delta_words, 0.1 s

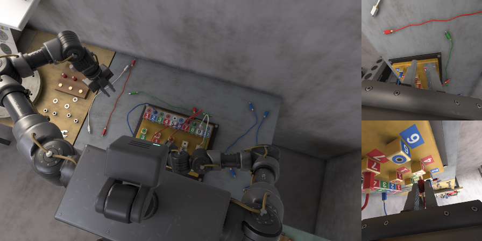R -170 1139 231, -62 67 41, -55 0 -84, 13. L -353 1041 465, 22 95 -21, 69 0 73, 22. Base. Camera 1238, -4 95 30, 100 4 0

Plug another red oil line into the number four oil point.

R down 1 away 1 close 13 L right 0 B500500500
